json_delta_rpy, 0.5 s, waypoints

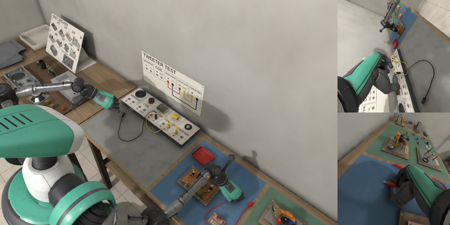R 620 -457 796, 33 -3 -94, -10 -100 0, 4, tips 18 32 106, 19 57 108, 6 43 74, -10 40 66, -21 39 59. L 461 220 1001, 51 0 -86, -15 99 -9, 16, tips 17 -25 107, 17 -69 107, 6 -43 74, -10 -40 66, -21 -39 59. Base. Camera 6 -599 1940, 49 47 -73, 70 -72 1

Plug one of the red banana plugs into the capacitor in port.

{"right": {"position": {"x": -12.2, "y": 1.1, "z": 31.9}, "rotation": {"roll": -2.8, "pitch": 0.0, "yaw": 2.3}, "grip": 0.00, "thumb": {"thumb_x": 0.0, "thumb_y": 3.8, "thumb_z": -1.2}, "index": {"index_x": -0.1, "index_y": -3.8, "index_z": -1.7}, "middle": {"middle_x": 0.1, "middle_y": 0.1, "middle_z": -5.2}, "ring": {"ring_x": 0.1, "ring_y": -0.1, "ring_z": -5.1}, "little": {"little_x": 0.9, "little_y": 0.0, "little_z": -3.4}}, "left": {"position": {"x": 0.3, "y": 0.0, "z": 0.0}, "grip": 0.17, "thumb": {"thumb_x": 0.2, "thumb_y": 0.5, "thumb_z": 0.0}, "index": {"index_x": 0.0, "index_y": 0.1, "index_z": -0.1}, "middle": {"middle_x": 0.0, "middle_y": -0.3, "middle_z": -0.5}, "ring": {"ring_x": -0.1, "ring_y": 0.1, "ring_z": -0.1}, "little": {"little_x": -0.3, "little_y": -0.1, "little_z": -0.5}}, "base": {"forward": 0.1, "left": -0.1, "turn_left": 0.0}}
